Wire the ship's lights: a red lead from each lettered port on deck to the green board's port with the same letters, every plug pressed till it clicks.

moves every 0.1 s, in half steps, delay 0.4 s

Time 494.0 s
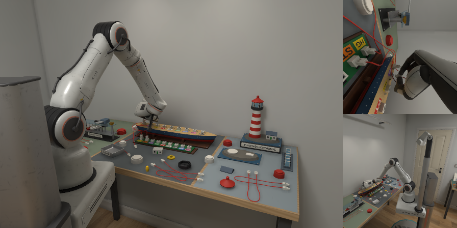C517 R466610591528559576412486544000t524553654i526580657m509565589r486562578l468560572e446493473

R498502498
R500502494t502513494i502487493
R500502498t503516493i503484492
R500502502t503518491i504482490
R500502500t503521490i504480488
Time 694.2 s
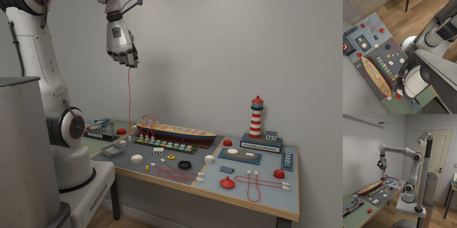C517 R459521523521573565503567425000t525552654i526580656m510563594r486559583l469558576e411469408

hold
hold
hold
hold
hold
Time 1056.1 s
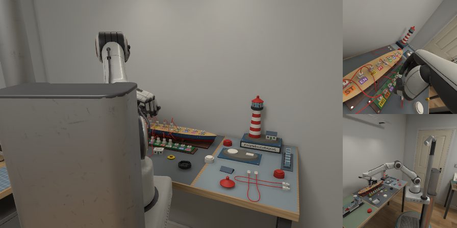C517 R466598555514599505597487478004t524548655i525585657m509561605r486557594l470556584e449502460

R484544455521562488500
R484548455519562486500
R484552455517560485500
R485556459513552485500
R487556463507542487500
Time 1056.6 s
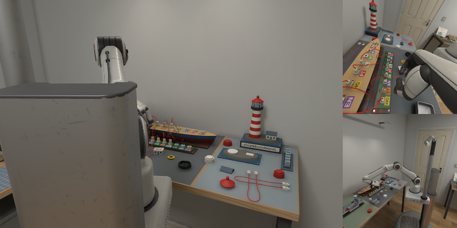C517 R462608543526595517567495425004t524548655i525585657m509561605r486557594l470556584e446506463

R492548473501526492500
R497540482498512496500
R499522490
R502508496
hold
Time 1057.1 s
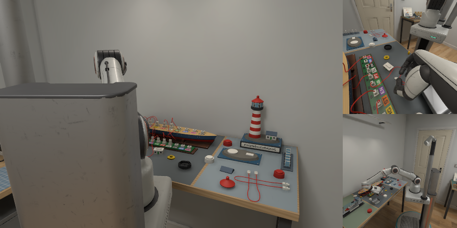C517 R458621532549586511521501402004t524548655i525585657m509561605r486557594l470556584e443518469

R502498498500500500500
hold
hold
R510510501
R518524503498500502500
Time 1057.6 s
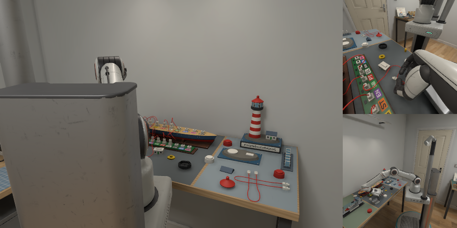C517 R458627530551586508515500401004t524548655i525585657m509561605r486557594l470556584e443522471

R520526502
R516520501
R510514499
R506510498
R504506498
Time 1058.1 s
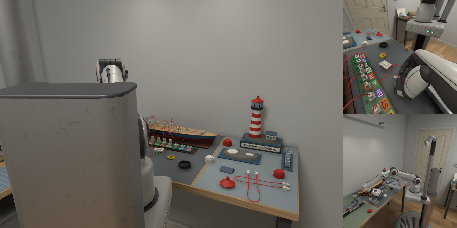C517 R460630530551586507515499401004t524548655i525585657m509561605r486557594l470556584e443524472

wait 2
R504498498
R504496498
R506496502
R508496503i499499500
R506500502
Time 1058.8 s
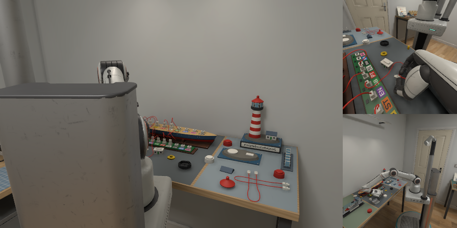C517 R462633530551586507515499401004t525549654i526585656m509561605r486557594l470556584e444526473

R502502500
R502502498
hold
hold
R502498500
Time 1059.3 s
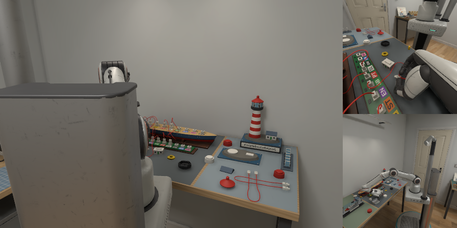C517 R463633531551586507515499401004t524548655i525585657m509561605r486557594l470556584e445527474

R502496500i500499500
R506496502
R506498504
R504500502
R502502498
R502502498
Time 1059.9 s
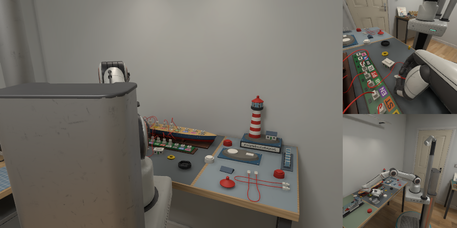C517 R463633531551586507515499401004t524548655i525585657m509561605r486557594l470556584e445527474

hold
hold
Rt500501500i500498500
Rt500505500i501495500
hold
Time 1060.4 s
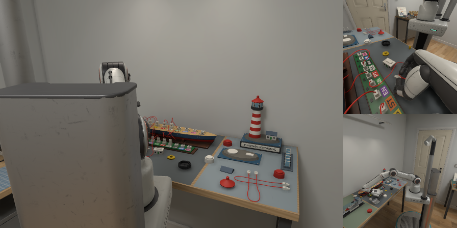C517 R463633532551586507515499401004t525548654i525585657m509561605r486557594l470556584e445528474

Rt499499500i500495500
Rt500499500i500499499
Rt500502499i500497498m500501499r500500499l500500499
Rt500505498i501495497m500500496r500500496l500500496
Rt500506498i501494497m500500495l501501496
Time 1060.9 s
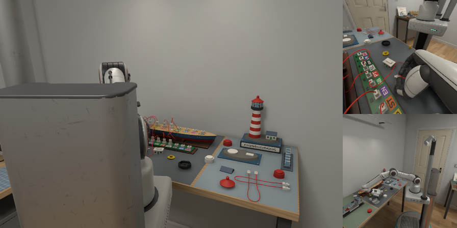C517 R463633532551586507515499401000t525551655i526582657m508561605r486557594l470556584e445528474

Rm500500495r500500496l501501496
Rm500500495r500500496l501501497
Rm500500496r500501496l501501497
Rm500500496r500501496l500501497
Rm500500496r500501496l500501497
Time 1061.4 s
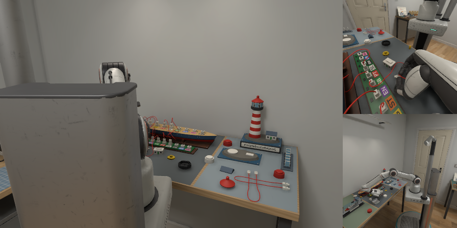C517 R464633532551586507515499401000t525551654i526580656m509562601r486557590l470556581e445528474

hold
Rt500504499i500497499m501500500r500500499l501500500
Rt499500500i500501500m500501505r500500504l501498504
Rt499497500i499505500m500500506r500499505
Rt499496501i499505501l501497505
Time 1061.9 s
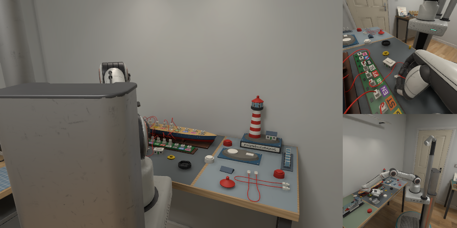C517 R464633532551586507515499401000t525552654i526580656m509562594r486558584l469558576e445528474

Ri499504501m500500504r500500503l501498504
Rt500496501i500503501m500500504r500500503l500499503
Rr500500503l500500502
R502500498i499502500m500500503r500500503l500501502
Rt499498501m500500503
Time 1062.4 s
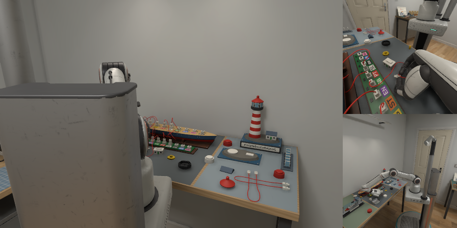C517 R464633532551586507515499401002t525550654i525584656m509562599r486557588l470556580e445528474

Rr499500502l500501501
hold
Ri499501501
Rt500502500i500498500r500500499
Rt500505499i501496499m500500496r500500496l501500497
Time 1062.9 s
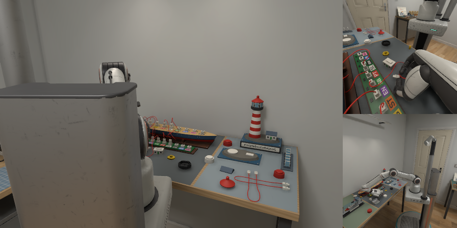C517 R464633532551586507515499401006t525547654i525586656m509561604r486557593l470555584e445528474

Rt500506498i501494498m500500495l501501496
Rt500505498i501495498m500500495r500500496
Rt499496501i499502501m500500503r500500503l500500503
Rt499494502i499504502m500500503r500500503l500500502
Ri499505502m500500503r500500503l500500502
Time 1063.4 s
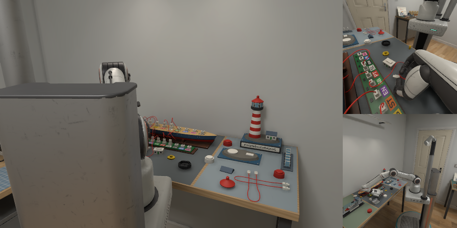C517 R464633532551586507515499401003t525549654i525585656m509561604r486557592l470556583e445528474

R502498498t499496502m499501503r500500501l501499501
R504496500
R510496501
R516498503i500499500
R514500503
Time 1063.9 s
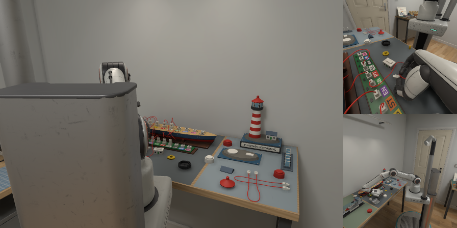C517 R464633532551586507515499401004t525548654i525585656m509561603r486557593l469556583e445528474

R508502501
Rt500500501i500498499
R502502498
Rt500501500
Ri500499500
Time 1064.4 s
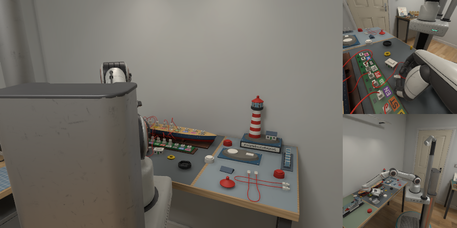C517 R466633533551586507515499401008t524546655i525587657m509562605r486557593l470555584e446528474

hold
hold
hold
hold
hold
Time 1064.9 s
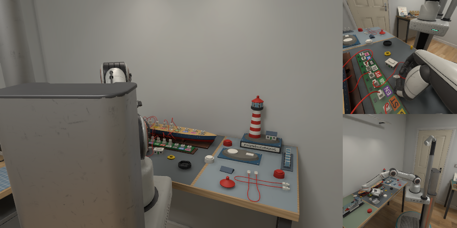C517 R466633533551586507515499401006t524547655i525586657m509562605r486557593l470555584e446528475

Rt500503500i500496500
Rt500504500i500495500
Rt500504500i501495500
Rt500504500i501495500
Ri501494500
Rt500499499i500498499
Rt500503498i500496497m500500499r500501499l500500499
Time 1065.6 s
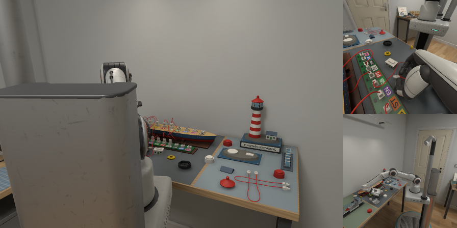C517 R466633533551586507515499401002t525549655i525584657m509562605r486557593l470555584e446528475

Rt500506497i501494496m500500495r500500496l501500496
Rt500507498i501493497r500500496
Rm500500495r500500496l501501496
Rm500500496r500500496l501501496
Rm500500496r500501496
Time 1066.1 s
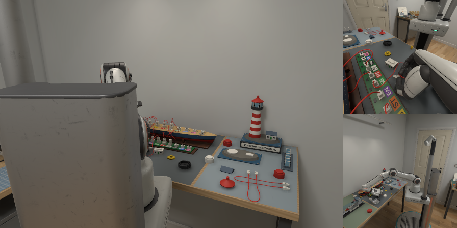C517 R466633533551586507515499401000t525551654i526580657m509562605r486557593l470555584e446528475

Rm500500496r500501496l500501497
hold
Rt500504498i501498498m500500501r500500501l501500501
Rt500499499i500503499m500500503r500500506l500499502
Rt499497500i499506500m500497507l500498508
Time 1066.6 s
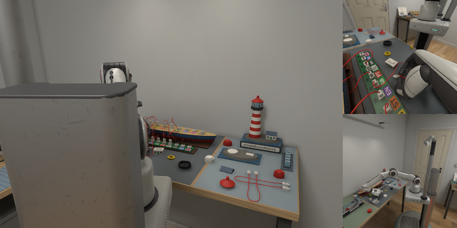C517 R466633533551586507515499401000t525551655i526579656m509562597r486557586l470556578e446528475

R502498498i499506501m500497506r499500503
Rt499496501i499505501m500499505r499500503
Ri499503501r500500503
Rm500502502r500500503
hold
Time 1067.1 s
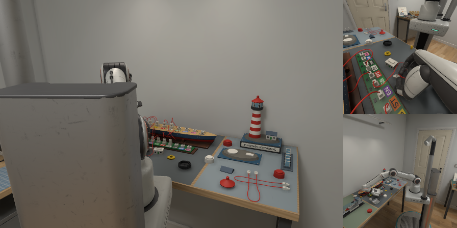C517 R466633533551586507515499401000t525551654i526582656m509561599r486557589l470556580e446528475

Rm500502502
hold
hold
R504498498
R506496500i499500501
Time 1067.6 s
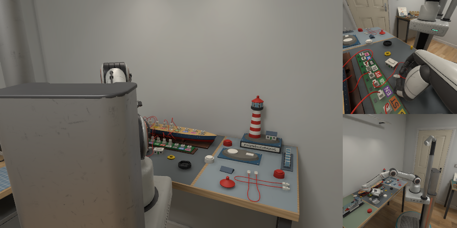C517 R466633533551586507515499401006t524547654i525587657m509561604r486557593l469555584e446528475

R512496503
R516498505t500500501i500499500
R514502503i500498499
hold
R508506499t502497501
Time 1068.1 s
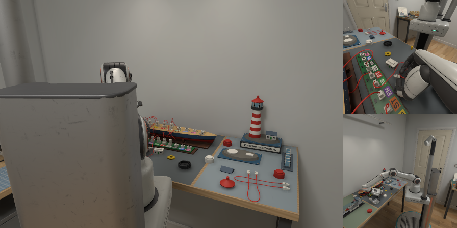C517 R466633533551586507515499401006t524547654i525587657m509562605r486557593l469555584e446528475

Rt503497501
Rt503496501
hold
Rt504495502
R508502501
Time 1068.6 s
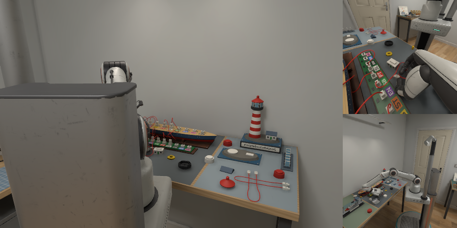C517 R467633534550586508516500401003t522550654i525586657m509562605r486557593l469555584e447527474

R508500501
hold
Rt504495502
Rt504494502
hold
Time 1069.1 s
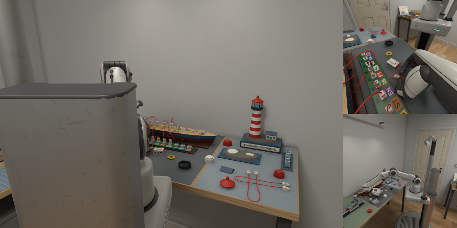C517 R467633534550586508517500401004t523549654i525586657m509562605r486557593l469555584e447527474

Rt502500501i500497500
Rt500504501i501495500
Rt500505500i501494500
Rt500504500i501494500
Rt500499499i500498499
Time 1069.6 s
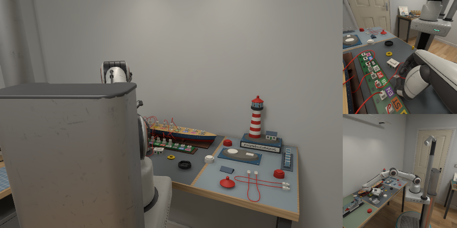C517 R467633534551586508516500401004t525549655i525586657m509562605r486557593l469555584e447527474

Rt500502499i500496498m500500499r500500499l501501499
Rt501504498i501495497m500500496r500501496l501501497
Rm500499495r500500496l501501496
Rm500500495r500500496l500500496
Rm500500495r500500496l500501497
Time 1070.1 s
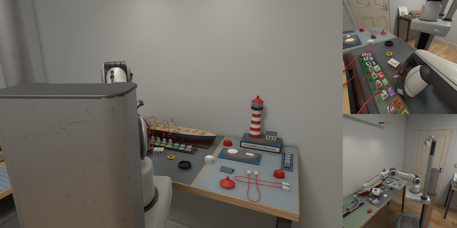C517 R468633534551586508516500401000t524553654i526581657m509562605r486557593l470555584e447527475

Rt501505498i501494497m500500496r500501496l500501497
Rt501506498m500500496r500501496l501501497
Rm500500497l500501498
Rt500503498i500496498m500500501r500500501l501500500
Rt500498499i499501499m500501505r500498504l500499502
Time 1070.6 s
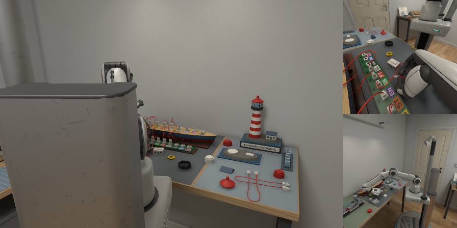C517 R468633534551586508516500401000t524553654i526580657m509562598r486557587l469557579e447528475

Rt500495500i499505500m500500506r500499508l501496505
Rt500494501i499505500l501497505
Ri499504500m500500503r499501505
Rt500493502i500501500m499500503l500500502
Rt500493502m499500503l500501502
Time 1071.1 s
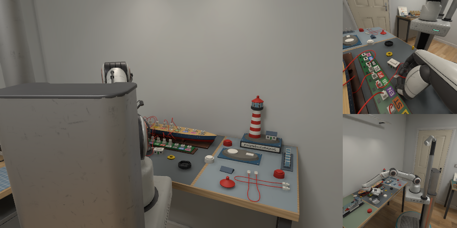C517 R468633534551586507515499401000t524553654i526581656m509562598r486556587l469557578e447528475

Rt500492502m500500503
Rt500491503
hold
Rt500491503
Rt500490503
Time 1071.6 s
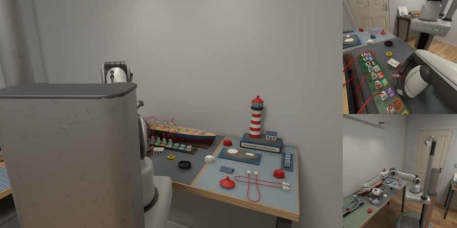C517 R468633534551586508515500401001t525552653i525586657m509562604r486557594l470555584e447527475

hold
hold
Rt499490503
hold
hold
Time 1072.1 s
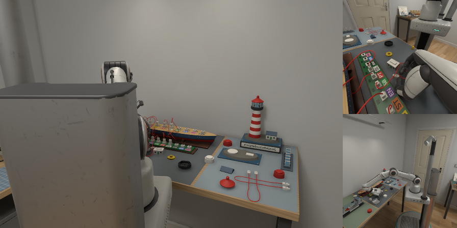C517 R468633534551586508516500401003t525550654i525586657m509562605r485557594l470555584e447527474

R508500501
R512498503
R518500505
R522502502t500497501
R518506501t501499501
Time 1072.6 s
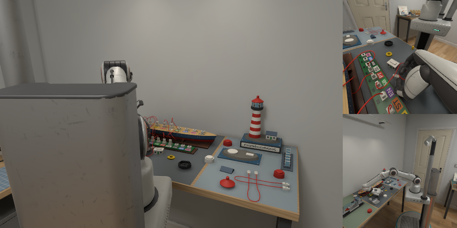C517 R468632534550586508516500401006t524547655i525586657m509562605r485557594l470555584e447526474

R512510499t501500501
Rt501500501
Rt500501501
Rt500501501
Rt500501501
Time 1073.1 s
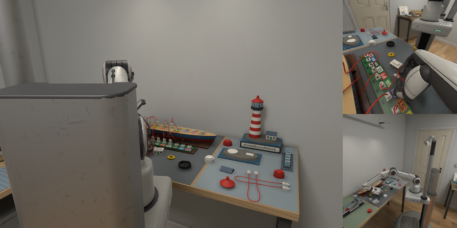C517 R470632535550586509516501401009t524543655i525586657m509562605r485557594l470555584e449526475

Rt500501501
Rt500499501
R506506496t499502499i500497499r500500499
R504496494t500504498i501495498m500500496r500500496l501501497
R498484494t500506497i501494497l501501496
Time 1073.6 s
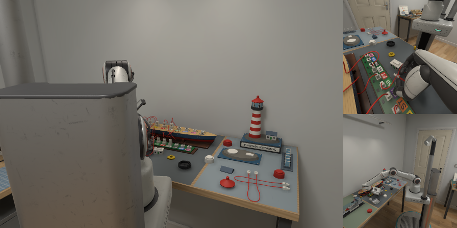C517 R471632535550586509516501401007t525546655i525586657m509562605r485557594l470555584e449526475

R487472493t500505498i500496498m500500495r500500496
R479470494t500500501i500500501m500500495r500500496l501501496
R488482495m500500496r500501496
Rt500499501m500501497r500501497l500501497
Rt499497501i499505501m499500508r500500507l500499506
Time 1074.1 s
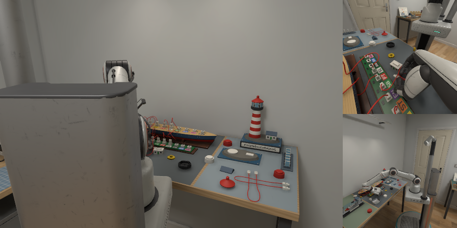C517 R470630535550586507515499401000t525551653i526581654m509562601r486557590l470556581e449526474

hold
hold
Rl500500502
Ri500499500
hold
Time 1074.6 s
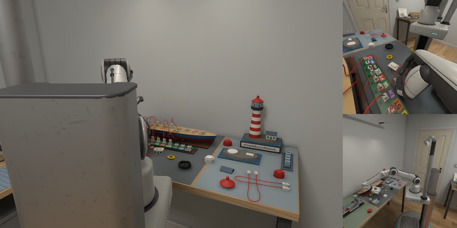C517 R468627534551586507515499401003t524549654i526584656m509561601r486557591l470556581e448525474

hold
Rl501500500
hold
hold
hold
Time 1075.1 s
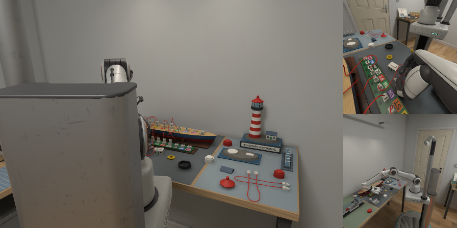C517 R468627534551586507515499401005t524547655i525586657m508561605r486557594l469556584e448525474

hold
hold
hold
hold
hold
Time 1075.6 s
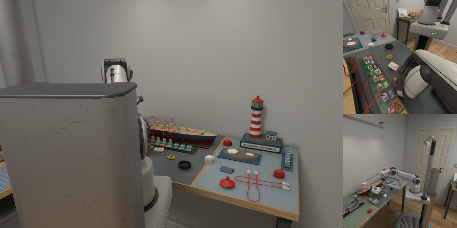C517 R468627534551586507515499401005t524547655i525586657m508561605r486557594l470556584e448525474

hold
R504500500503502508500i499500500
R508502499505504516500
R510504501507504517500
R510504501507504517500
